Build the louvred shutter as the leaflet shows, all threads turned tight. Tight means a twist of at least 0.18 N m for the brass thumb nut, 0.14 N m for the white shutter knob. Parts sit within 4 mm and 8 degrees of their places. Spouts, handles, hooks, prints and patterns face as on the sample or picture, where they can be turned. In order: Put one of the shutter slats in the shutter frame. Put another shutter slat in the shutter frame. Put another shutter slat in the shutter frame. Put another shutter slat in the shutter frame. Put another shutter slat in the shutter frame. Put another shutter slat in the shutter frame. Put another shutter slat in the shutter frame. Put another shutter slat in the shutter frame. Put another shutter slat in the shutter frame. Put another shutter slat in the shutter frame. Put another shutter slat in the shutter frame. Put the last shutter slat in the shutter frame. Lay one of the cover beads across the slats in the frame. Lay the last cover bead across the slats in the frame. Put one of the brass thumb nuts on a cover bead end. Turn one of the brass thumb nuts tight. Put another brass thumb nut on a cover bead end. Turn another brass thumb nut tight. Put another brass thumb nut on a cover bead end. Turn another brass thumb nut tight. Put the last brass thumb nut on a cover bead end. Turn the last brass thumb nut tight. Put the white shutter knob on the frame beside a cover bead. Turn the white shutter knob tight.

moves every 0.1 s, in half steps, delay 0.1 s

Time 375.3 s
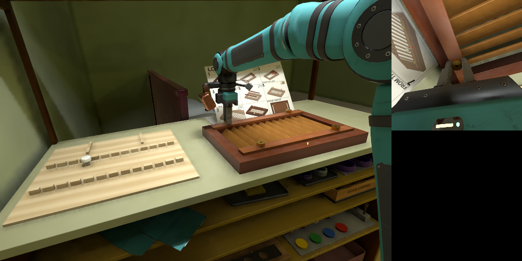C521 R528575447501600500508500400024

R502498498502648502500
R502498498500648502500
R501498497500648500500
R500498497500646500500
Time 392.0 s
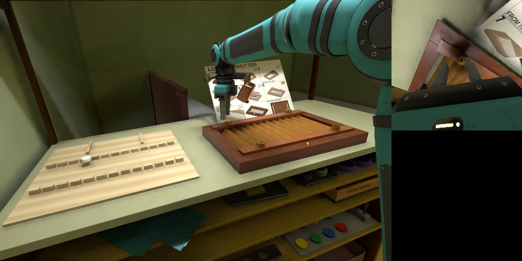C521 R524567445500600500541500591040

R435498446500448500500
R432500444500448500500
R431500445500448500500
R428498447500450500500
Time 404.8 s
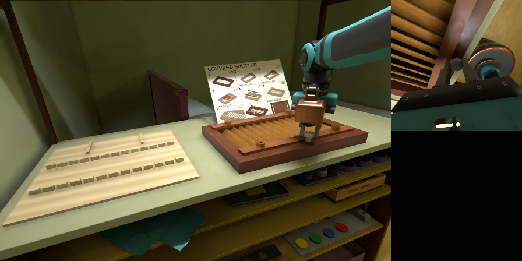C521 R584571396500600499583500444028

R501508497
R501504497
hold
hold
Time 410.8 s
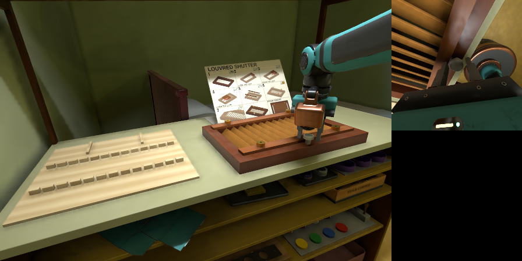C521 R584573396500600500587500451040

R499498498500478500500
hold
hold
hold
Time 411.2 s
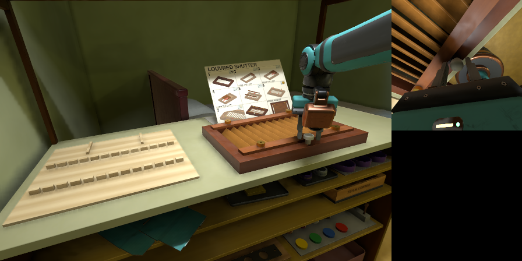C521 R583573396500600500594500466040

R499498498500546500485
R499498498500590500500
R499498498500630500500
R499498498500642500500
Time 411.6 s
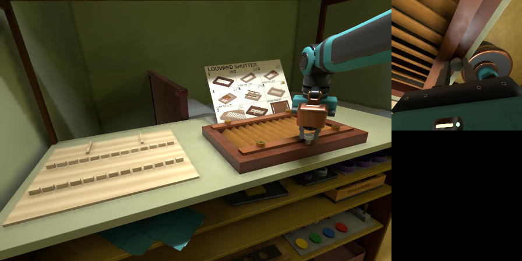C521 R583573396500600500582500442029

R500498497500646500500
R500498497500646500495
R501498498500648500500
R501498498500648500500
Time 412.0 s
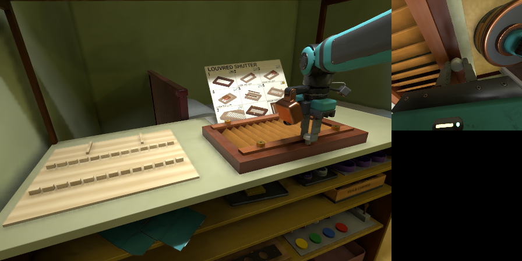C521 R584573395500600500516500401029

R500498498500648500500
R500498498500646500500
R500498500500646500500
R500498500500646500500
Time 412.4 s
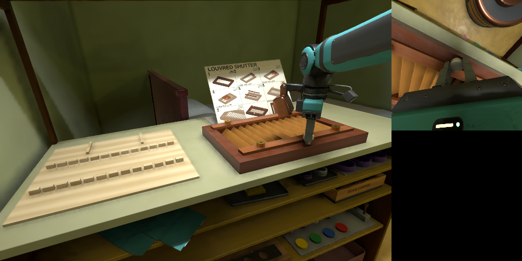C521 R584573395500600500439500421028

R500498500500648500500
R500498500501648498500
R500498500503648499500
R500498500502648498500
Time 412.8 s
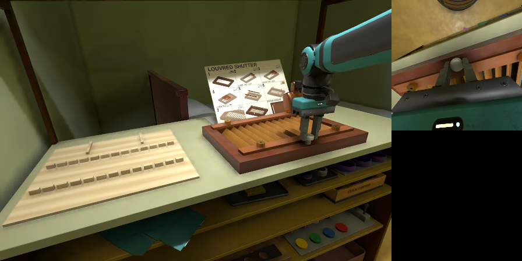C521 R583573395500600499401500489028

R500498500502648498500
R500498500500646500500
R500498500500646500500
R500498500500646500500
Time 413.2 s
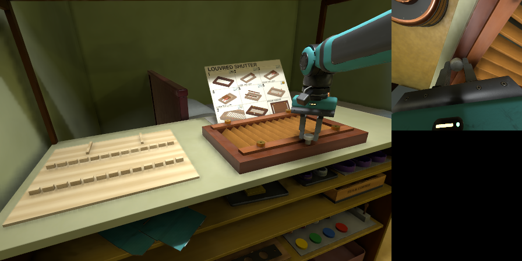C521 R583573395499600500424500565028

R501498499500648497500
R501498498499648497500
R501498498501648498500
R500498498500646500500
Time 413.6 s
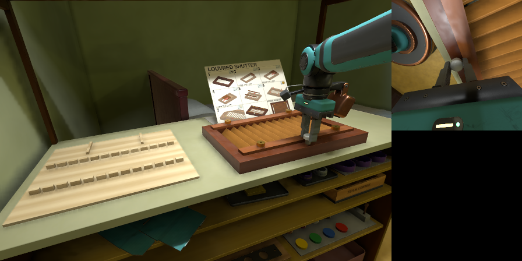C521 R583573395500600500494500600028

R502498498500646500500
R502498500500646500500
R502498499500648500500
R502498499500634500500
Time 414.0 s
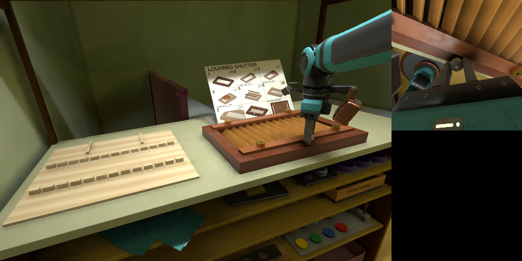C521 R583573396500600500568500573028

R501498498500558500500
R501496498500470500511
R501496498500398500500
R501498498500364500500
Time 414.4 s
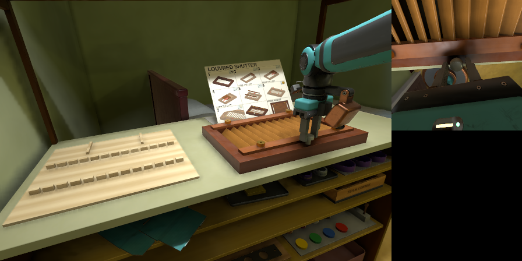C521 R584573396500600500586500552039

R500498497500354500500
R499498499500352500500
R499498498500354500500
R499498498500354500500
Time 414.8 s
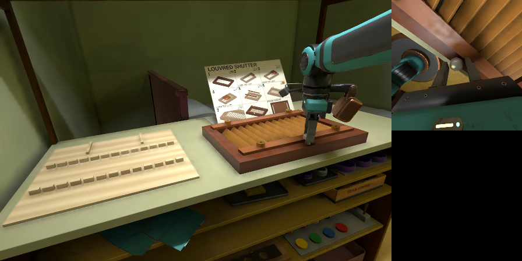C521 R584573396500600500524500597039

R500498498500354500500
R500498498502352500500
R501498498502352501500
R501498498502354501500
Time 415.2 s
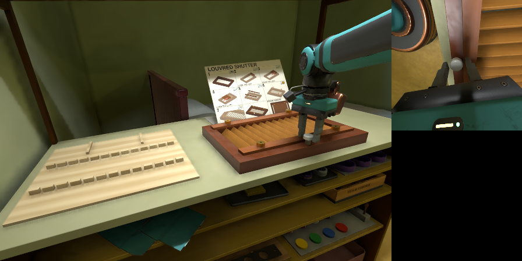C521 R583573396500600500446500584039

R500498497500354500500
R500498497500354500500
R499498498500352500500
R499498498500354500500
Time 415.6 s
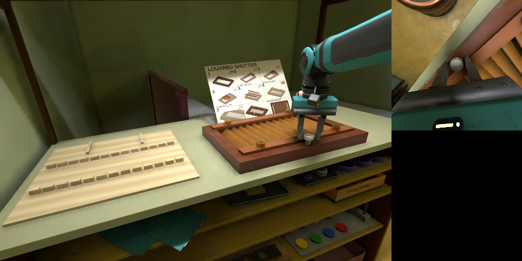C521 R583573396500600500402500519039

R500498498500354500500
R500498498500354500500
R501498498499352502500
R501498498499352502500
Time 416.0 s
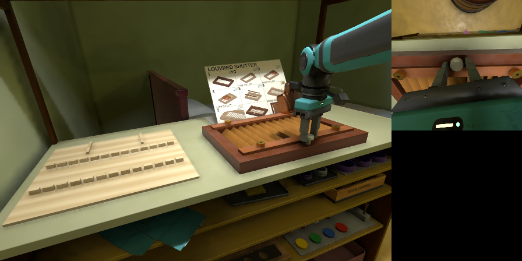C521 R583573396501600500418500442039

R501498498499354502500
R500498497500354500500
R499498498500354500500
R500498498500352500500
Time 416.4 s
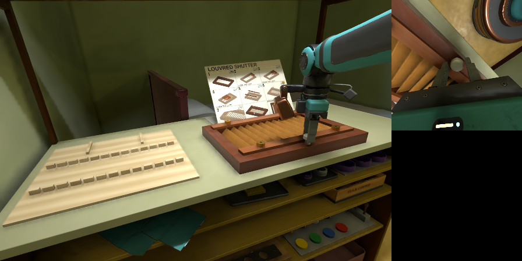C521 R584573396500600500485500401039

R500498498500352500500
R500498498500354500500
R501498498500354500500
R500498500500362500500
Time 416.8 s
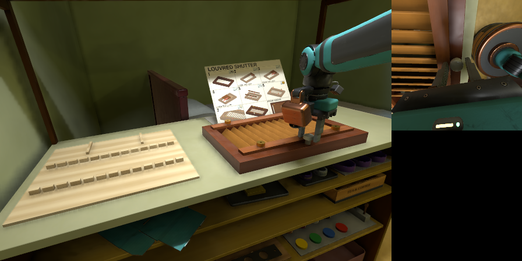C521 R584573395500600500561500421039

R500498500500398500500
R499498498500442500500
hold
hold
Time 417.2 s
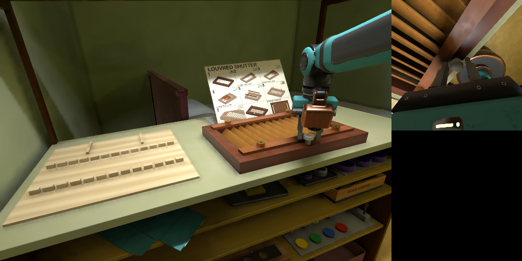C521 R584573396500600500593500464039

hold
hold
R499498498500544500485
R499498498500590500500
R499498498500628500500
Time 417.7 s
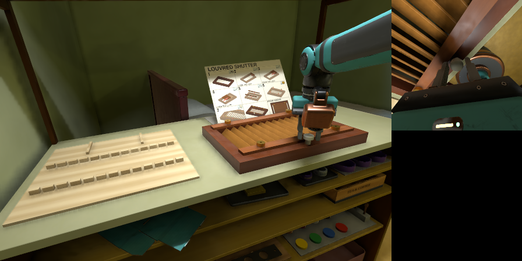C521 R583573395500600500593500462030

R499498498500642500500
R502498499500646500495
R501498498500648500500
R501498498500648500500
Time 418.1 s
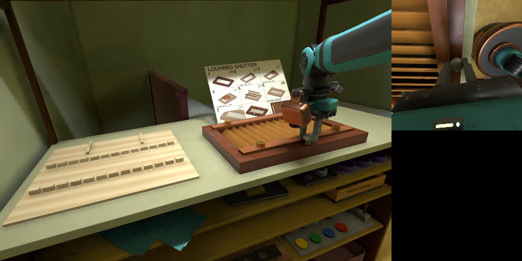C521 R583573395500600500544500410029

R500498498500646500500
R500498498500646500500
R500498498500646500500
R499498498500648500500
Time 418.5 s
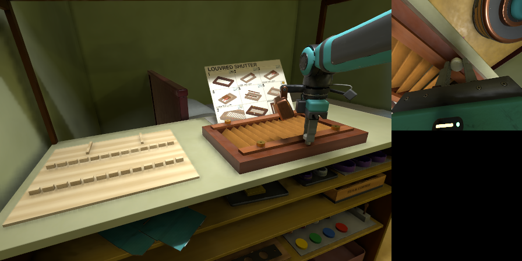C521 R583573395500600500465500406028

R500498500500648500500
R500498500500648500500
R500498500500646500500
R500498500500646500500
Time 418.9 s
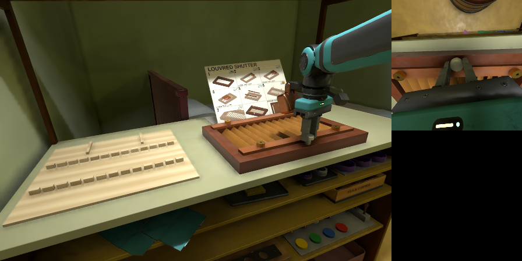C521 R583573395500600499408500461029

R500498500502646498500
R500498500502646498500
R500498500502646498500
R500498500500648500500
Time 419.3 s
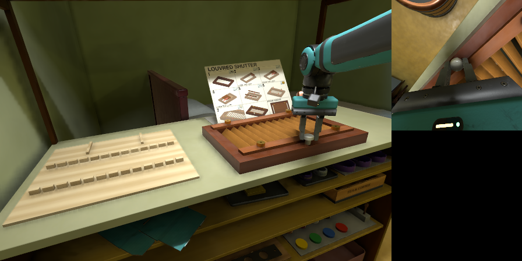C521 R583573395500600500408500539029

R502498499500648500500
R501498499500648500500
R501498498501646498500
R501498498499646497500
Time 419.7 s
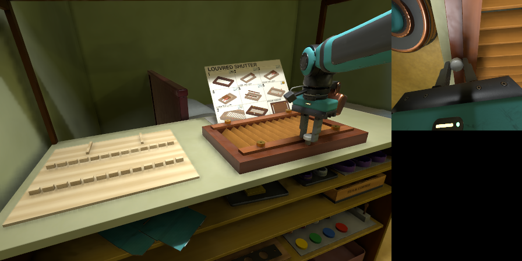C521 R583573395499600500465500594029

R500498498500646498500
R500498498500648500500
R500498500500648500500
R502498499500648500500
